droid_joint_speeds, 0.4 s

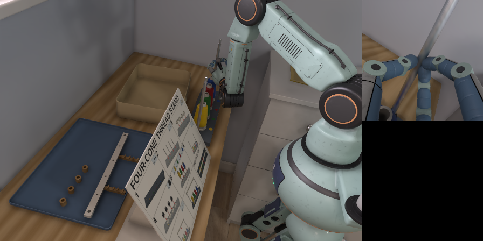R joints 35 58 121 -146 95 -82, 374 -450 184, 37 -93 7, -93 -37 -6, 4, tips 0 -16 146, 7 4 145, -3 4 145. Torso joints 305. Base. Camera 291 730 751, 14 -78 -61, -96 -25 10

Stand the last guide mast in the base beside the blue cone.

[-0.01, 0.00, -0.01, 0.01, -0.01, 0.00, 0.91, 0.000, 0.000, 0.000, 0.000, 0.000, 0.000, 0.000, 0.000, 0.000, 0.000, 0.000, 0.000, 0.000]
